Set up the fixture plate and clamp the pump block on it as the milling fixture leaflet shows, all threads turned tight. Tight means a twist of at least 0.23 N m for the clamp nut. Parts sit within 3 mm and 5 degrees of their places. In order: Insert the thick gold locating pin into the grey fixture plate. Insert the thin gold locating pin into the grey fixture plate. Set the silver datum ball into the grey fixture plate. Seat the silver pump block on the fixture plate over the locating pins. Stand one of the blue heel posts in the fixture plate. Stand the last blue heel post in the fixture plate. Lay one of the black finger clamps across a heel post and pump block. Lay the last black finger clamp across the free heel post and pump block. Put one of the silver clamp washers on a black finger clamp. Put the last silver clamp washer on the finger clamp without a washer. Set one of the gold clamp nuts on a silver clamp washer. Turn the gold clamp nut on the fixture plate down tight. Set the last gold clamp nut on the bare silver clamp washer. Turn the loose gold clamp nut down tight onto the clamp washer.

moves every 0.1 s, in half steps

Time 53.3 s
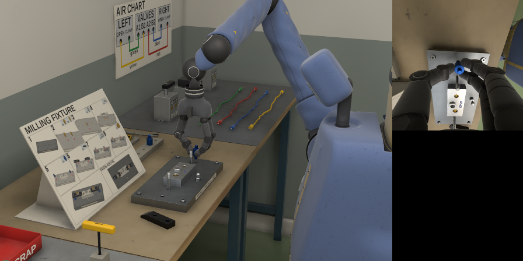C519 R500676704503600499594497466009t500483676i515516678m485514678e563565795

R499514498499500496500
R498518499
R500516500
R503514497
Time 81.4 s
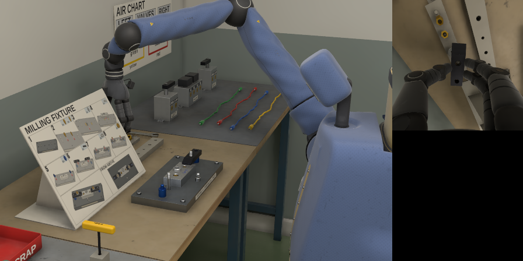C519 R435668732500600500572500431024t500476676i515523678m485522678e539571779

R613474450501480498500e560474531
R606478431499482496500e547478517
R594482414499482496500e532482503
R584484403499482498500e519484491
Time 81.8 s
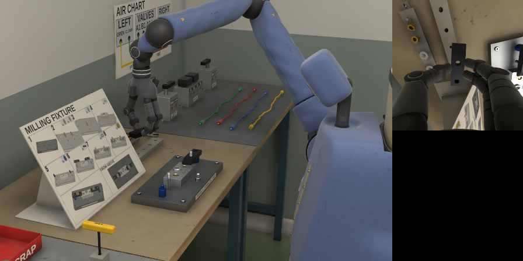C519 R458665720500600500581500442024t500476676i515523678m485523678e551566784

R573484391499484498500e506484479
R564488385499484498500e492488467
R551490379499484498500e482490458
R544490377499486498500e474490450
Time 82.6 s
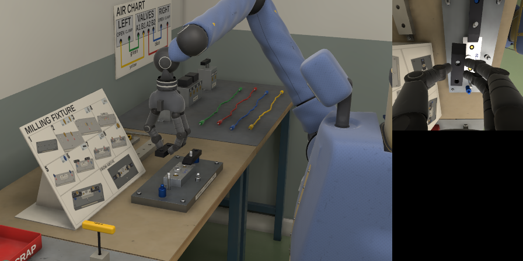C519 R479662671501600501592500460024t500476676i515523678m485523678e545559762

R508502380498492499500e459504421
R504504393498492499500e462506427
R501506419498494499500e469508446
R500508448498496499500e476508467
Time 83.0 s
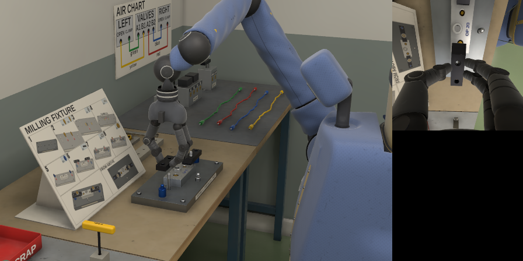C519 R481663650501600501594499465024t500476676i515523678m485523678e539559746

R499508473e483508487
R501506488
R502504494
R501500496
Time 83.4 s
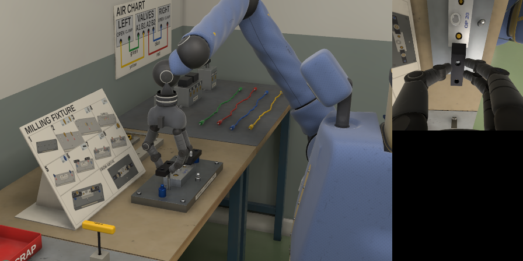C519 R481665646501600500594499466024t500476676i515523678m485523678e537560744

hold
hold
hold
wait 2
R502506499
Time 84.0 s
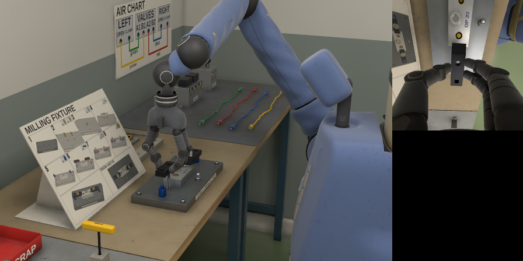C519 R480666646501600500594499466024t500476676i515523678m485522678e536561744

R502516501501498498500
R502520501
R502518499
R502520499
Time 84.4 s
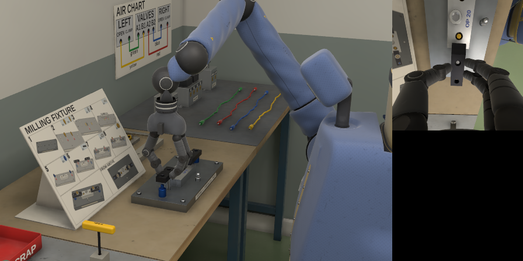C519 R481670646502600500594498467024t500476676i515523678m485522678e534562745

R501524498
R502526499
R502522499
R502510499
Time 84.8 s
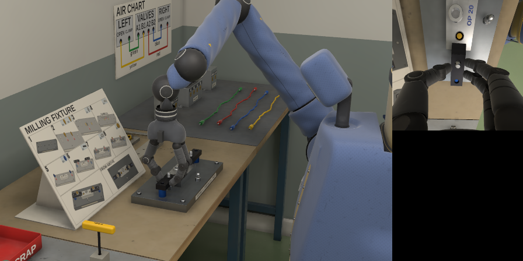C519 R481676646502600500594498467024t500476676i515523678m485522678e531565746

R502502499
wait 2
R502502499t500511496i500491497m500491497
R502502499500502500500t500499500i500499500m500499500
Rt500498500i500501500m500501500
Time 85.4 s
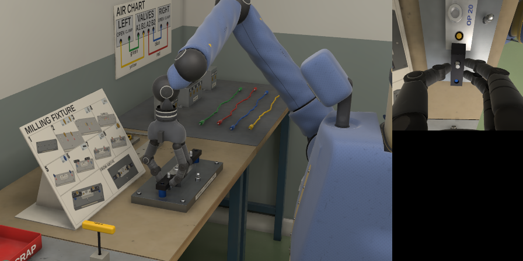C519 R481676646502600500594498466026t500474676i515523678m485523678e530565746

R501502498t500498500i500503500m500503500
Rt500497500i500504500m500504500
R501496498
R502482499i500503500m500503500
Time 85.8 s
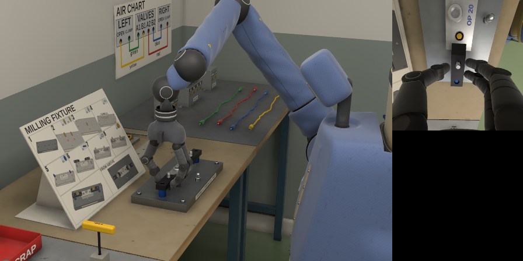C519 R481676647502600500594498466033t500471676i515527678m485527678e530566746

R503468497e518486495
R501466496t500499500m500502500e521484491
R501470496i500501500
R501480498
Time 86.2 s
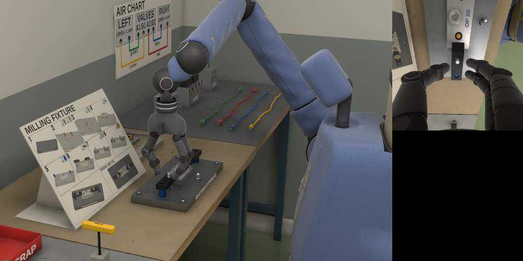C519 R481669646502600500594498466036t500470676i515528678m485529678e534563745

R501488498t500499501
R502494499
R502494499
hold
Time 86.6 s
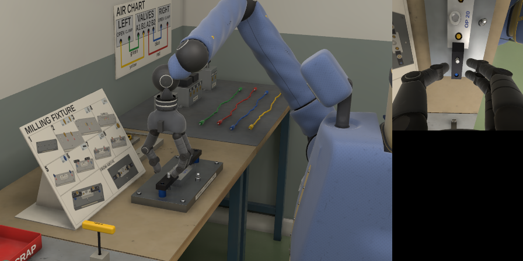C519 R481668646502600500594498466037t500469677i515529678m485529678e535562745

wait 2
Rt500497501i500504501m500503501
Rt500482505i500518505m500518505
Rt500464506i500540505m500540505
Rt500451501i500547501m500548501
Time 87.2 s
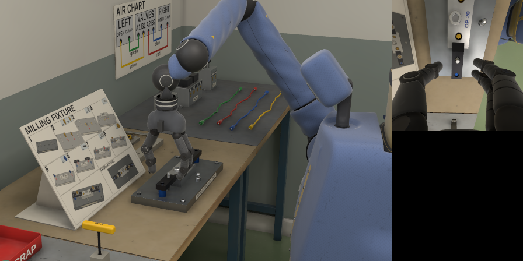C519 R481668647502600500594498466087t500445683i515554684m485555684e535562745

Rt500456495i500544495m500544495
Rt500474494m500528494
Rt500487496i500515496m500514496
Rt500493498
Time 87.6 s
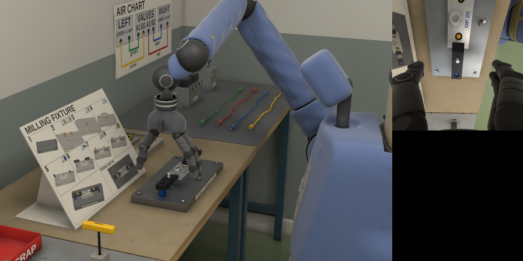C519 R481668647502600500594498466152t500410677i515589678m485590678e535562745

hold
Rt500498499
R503492505t500509500i500490500m500492500
R507482521t500513500i500487500m500488500
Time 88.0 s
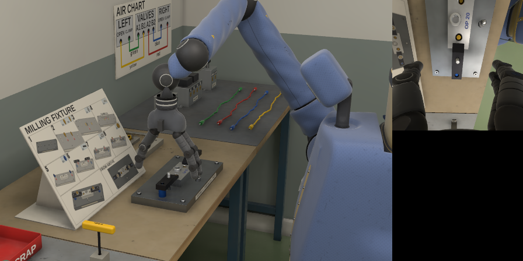C519 R481667648502600500594498466151t500412677i515585678m485586679e535562745

R514474549t500512500i500488500m500489500
R517474581t500509500i500489500m500490500
R516478608501498502500t500507500i500488500m500489500e550490584
R511484621t500507500i500488500m500489500e557492588
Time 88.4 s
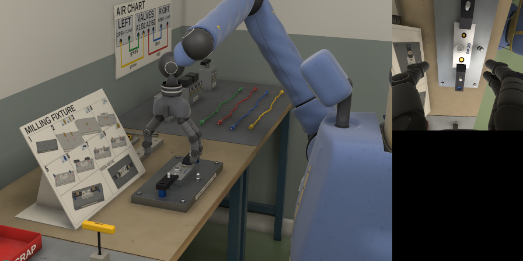C519 R483663667501600499594499467124t500424677i515570678m485571679e543560760

R502488623502500501500t500506500i500488500m500489500e552498583
R489494624502502501500t500507500i500488500m500489500e546504575
R473498621t500507500i500488500m500489500e537506562
R456500617503500503500t500508500i500488500m500489500
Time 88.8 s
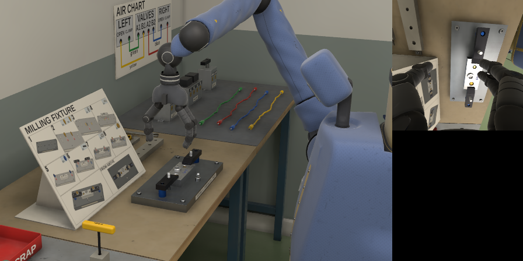C519 R479662694500600499594499466102t500433677i515556678m485559678e554560777

R440504608t500509500i500488499m500489500
R425508600t500509500i500488494m500489499
R409514589503500503500t500509499i500488488m500488493e480512499
R400518577505502503500t500509500i500487484m500488488
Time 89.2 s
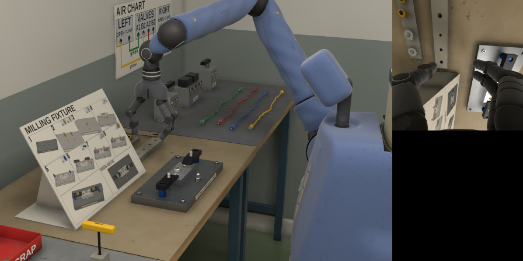C519 R461664715499600499594500466076t500443677i515540670m485544675e553564783

R394522562t500509500i500489488m500487484
R388528553t500512494i500491493m500489488
R391536543503500505500t500512490i500497498m500491493e434528470
R400544531t500512485i500497499m500498497e435530472
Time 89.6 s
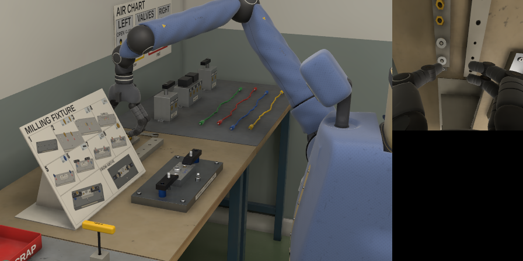C519 R438671725499600500594501466050t500458670i515530660m485531661e541568778

R424544519t500512487m500497499
R454540510t500510491
R479530502t500504500i500498500
R492518498t500500504i500494498m500494498
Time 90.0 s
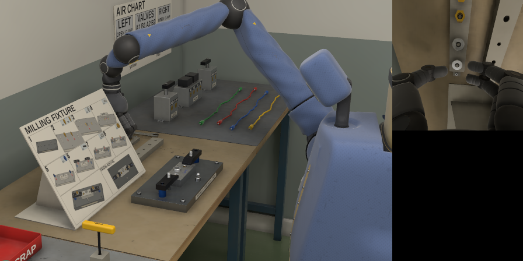C519 R429680728498600501594502466038t500468660i515529660m485529660e533574775

R499508496t500497501i500499500m500499500
R501502496t500500497i500501500m500501500e490512508
R501500496t500503496e489514509
Re490512506
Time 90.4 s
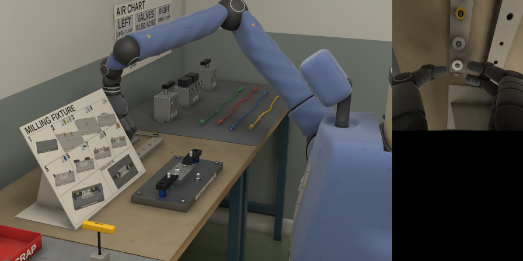C519 R429681727497600501594503466038t500468659i515528660m485528660e532575777

R501498498502500501500
hold
hold
R501510498
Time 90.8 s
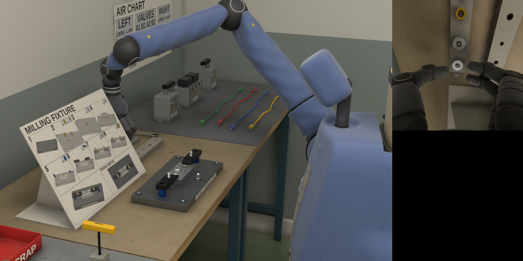C519 R429681727497600502594503466037t500469658i515528660m485529660e531576777

R500524500
R500530500
R501526498
R501514498
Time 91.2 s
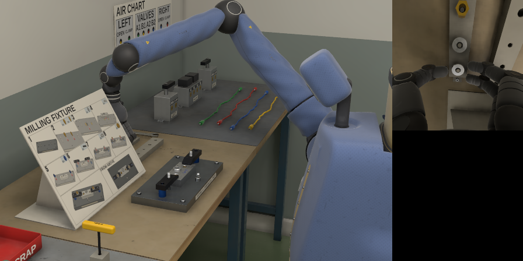C519 R429687728497600502594503466037t500469658i515528660m485529660e529578778

hold
hold
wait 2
Rt500506500i500495500m500496500
hold
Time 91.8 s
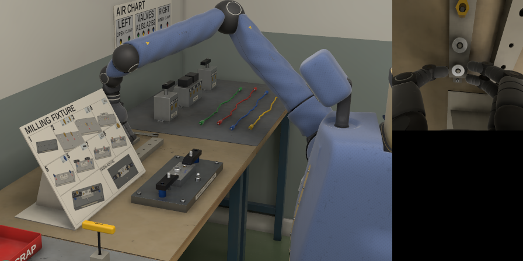C519 R429687728497600502594503466032t500472658i515527660m485527660e529579779

Rm500496500
Rt500503500i500495500m500496500
Ri500495500m500496500
Rt500502500m500496500
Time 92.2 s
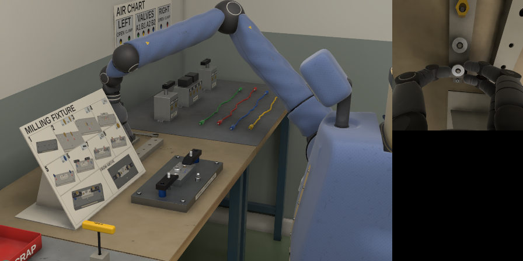C519 R429687728497600502594503466023t500476659i515521660m485522659e529579779

Rt500503500i500495500m500496500
Rt500503500i500495500m500496500
Rt500504500m500496500
Rt500499500i500501500m500496501
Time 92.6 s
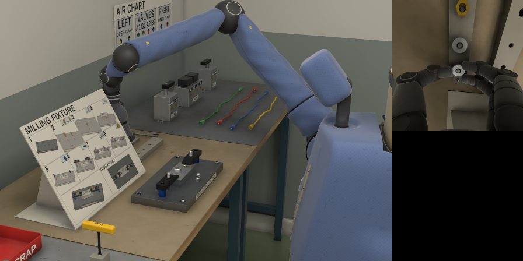C519 R429687728497600502594503466017t500478659i515517660m485518660e529579779

Ri500501500m500496501
Rt500501499i500499500m500500499
Rt500504498i500497499m500500499
Rt500503499m500501499
hold
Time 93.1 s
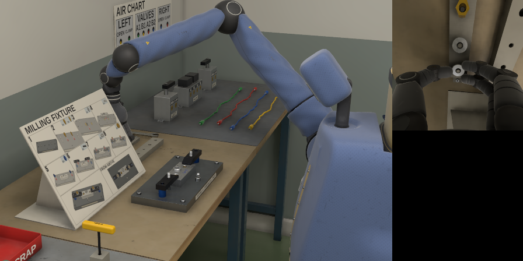C519 R429687728497600502594503466016t500479658i515517660m485518660e529579779

Rm500499500
Rt500502500
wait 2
R503484497t500503499i500497499m500498499
R507464496
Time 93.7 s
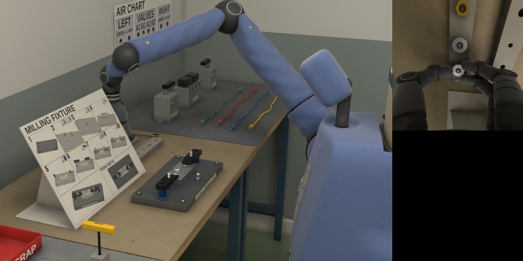C519 R429686728497600502594503466015t500479658i515516660m485517660e529578778

R525442486m500497499
R547428473
R574428458e552460500
R590438444502500501500e555460503
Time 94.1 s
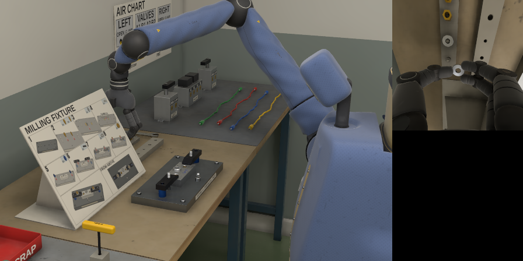C519 R438673723496600502594504466015t500479659i515516660m485517660e538571778

R595452431e548468505
R596464422500500500500e539474502
R590472412500500500500e530480496
R586478405e518484488
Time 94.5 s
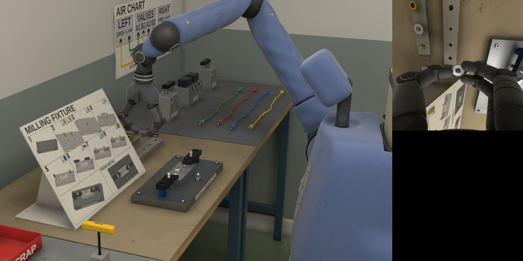C519 R458665708494600503594506466015t500479659i515516660m485517660e548564778

R578484397500498500500e506486477
R569488390e494486467
R559494383e483490454
R548500378498500499500e474492443
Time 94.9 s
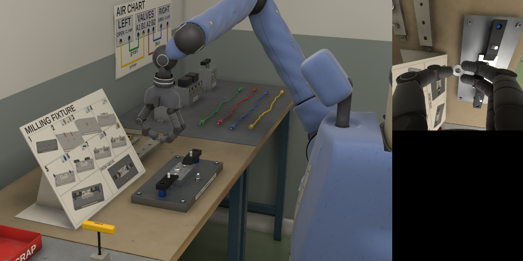C519 R474662685493600503594508466014t500479659i515516660m485517660e549560770

R538506376
R530510375500500500500
R519516383
R512522395498500501500e462508434
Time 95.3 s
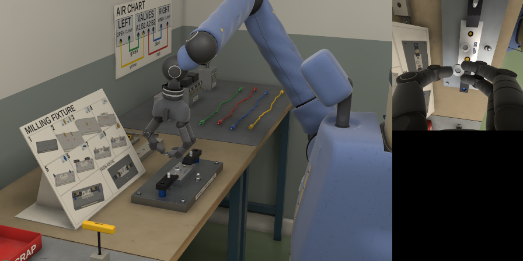C519 R481665660493600505594508466014t500479659i515516660m485517660e541559754

R507524427498500501500
R503522457
R501516480
R500510492
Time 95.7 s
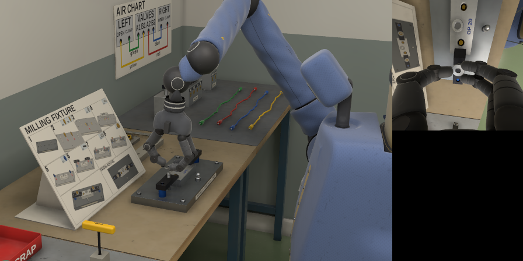C519 R482670650492600504594509466014t500479659i515516660m485517660e537561746

R501504496
R501502496
hold
hold
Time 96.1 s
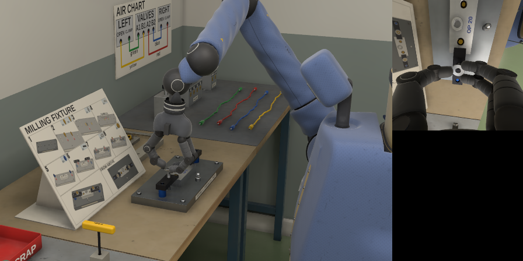C519 R481671649492600503594509466014t500479659i515516660m485517660e536561746

hold
R502508499499500502500
R502516499499500504500
R502518499499500504500
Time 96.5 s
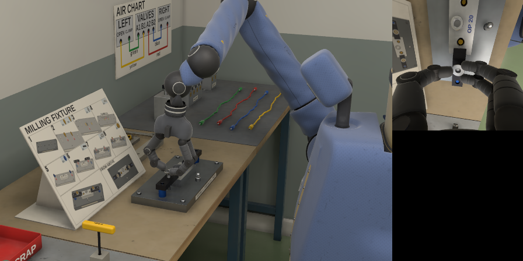C519 R482673649491600503594510466014t500479659i515516660m485517660e535562747

R501516498
R501516498
R501516498
hold
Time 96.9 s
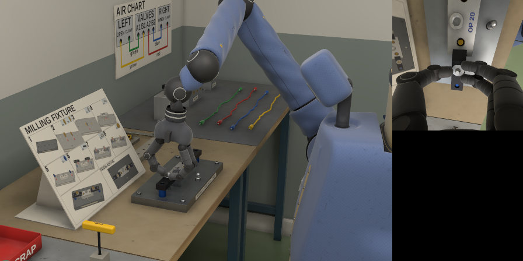C519 R481677649490599503594510466014t500479659i515516659m485516659e533564748

R502502499
hold
hold
R501502498i500499501
Rt500501500m500499500
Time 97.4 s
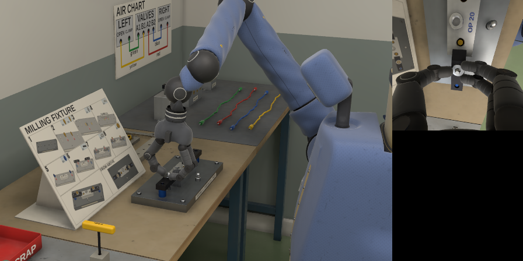C519 R481677649490599503594510466014t500479659i515515659m485516659e533564748

Rt500499500i500501500m500501500
Rt500498500i500502500m500502500
Rt500496500i500504500m500504500
R501498498500502500500t500495500i500506500m500506500
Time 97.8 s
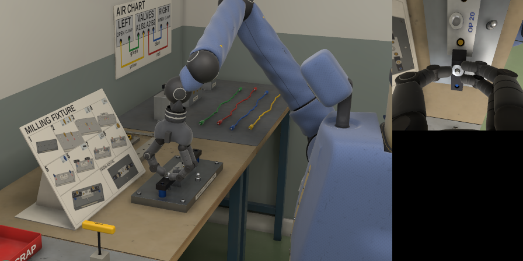C519 R481677649490599503594510466017t500477659i515516658m485517658e533564748

R502484499t500492500i500514501m500513501
R502468501500498500500t500494500i500514502
R504458518i500508501m500507501e529482514
R503458542i500502501
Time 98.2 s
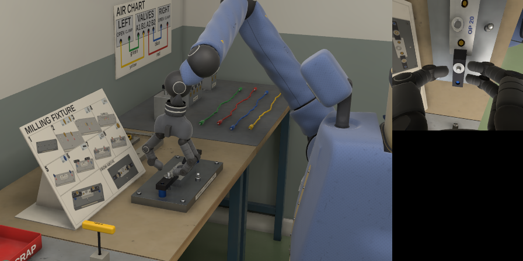C519 R481672651490600502594510466037t500470659i515529660m485529660e536562749

R500464577
R497470603501500498500
R491478616e542500584
R485486618501500498500e541502577
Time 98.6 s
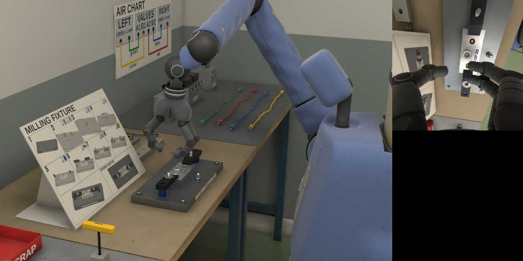C519 R480665672491600502594509466037t500469659i515529660m485529660e545561766

R477490616e535508570
R469494616503502497500e529512562
R459498613e519514551
R450500609503500497500e513514543
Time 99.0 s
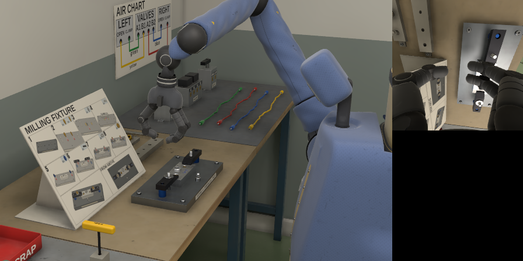C519 R473664697493600501594507466037t500469659i515529660m485529660e551563781

R440504606e504516532
R434508600502500499500e494516523
R426512596502500499500e484518514
R420516590502500499500e474518505
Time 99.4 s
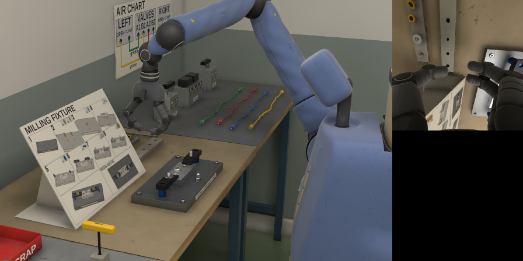C519 R458666719495600501594505466037t500469659i515529660m485529660e551567787

R415522583e463522498
R413528576502500501500e455526492
R419536563502500501500e451530491
R431542548502500501500e450530493
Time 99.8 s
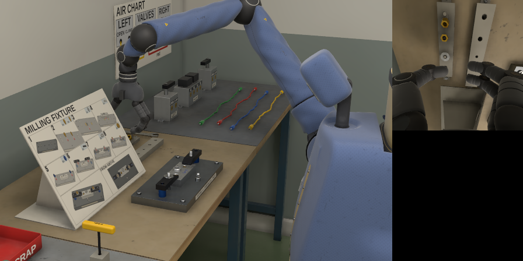C519 R440672736497600501594503466037t500469659i515529660m485529660e542572786

R455538527
R478532511
R494518500
R499510498
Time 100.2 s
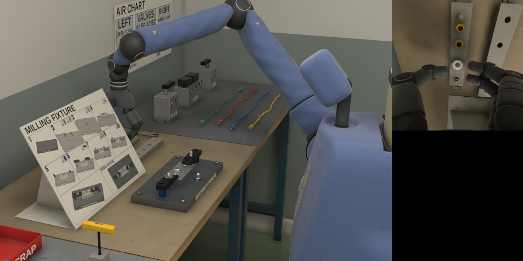C519 R433680740497600501594503466037t500469659i515529660m485529660e537576786

R501504496
R501502498
R501500498
hold
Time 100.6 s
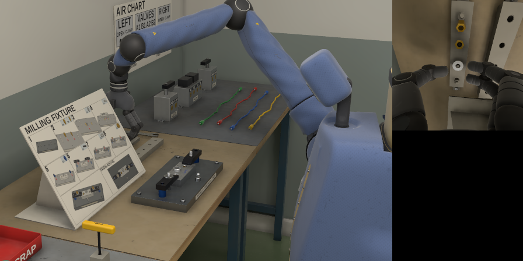C519 R433681740497600501594504466037t500469659i515529660m485529660e537576786

hold
hold
R501510496500502500500
R501522496
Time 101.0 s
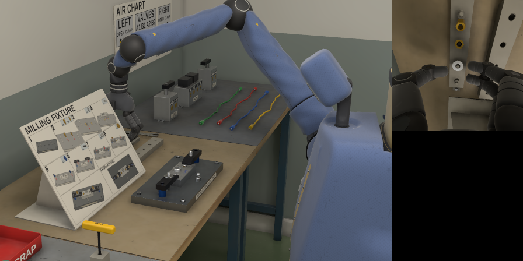C519 R433683740497600501594504466037t500469659i515529660m485529660e536577787

R501528498
R501526498
R501516498
hold
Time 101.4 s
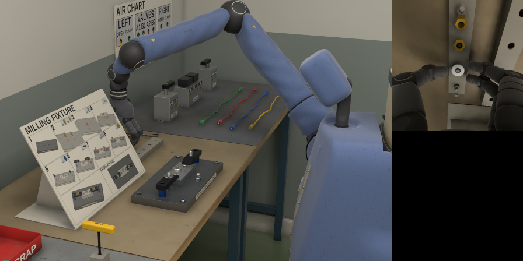C519 R433688740497600501594503466037t500469659i515529660m485529660e534580788

hold
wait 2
Rt500507499i500495500m500495500
hold
Ri500495500m500495500
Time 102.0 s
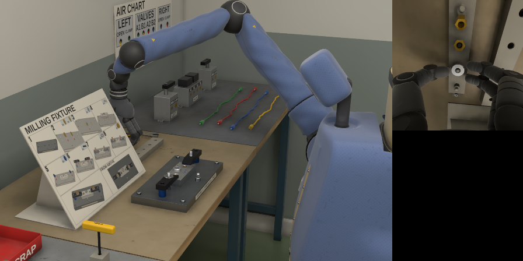C519 R433687740497600501594503466029t500474658i515526660m485526660e535580788

Ri500495500m500495500
Ri500495500m500495500
Rt500501500i500495500m500495500
Rt500502500i500495500m500495500
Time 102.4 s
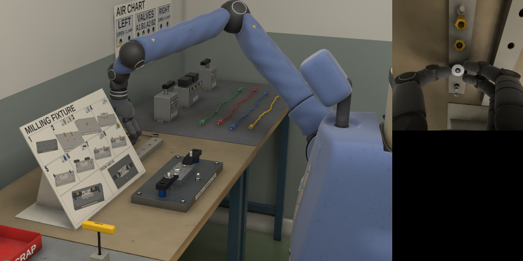C519 R433687740497600501594503466021t500477658i515520660m485520660e535580788

Rt500503500i500495500m500495500
Rt500504500i500495500m500495500
Rt500499500i500501500m500495500
Rt500500499i500499500m500500499
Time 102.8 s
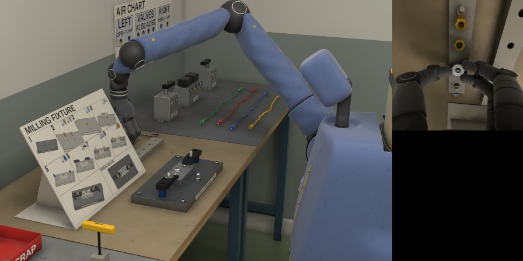C519 R433687740497600501594504466016t500478659i515517661m485516660e535580788

Rt500502498i500498498m500499499
Rt500503499i500497499m500500499
hold
hold
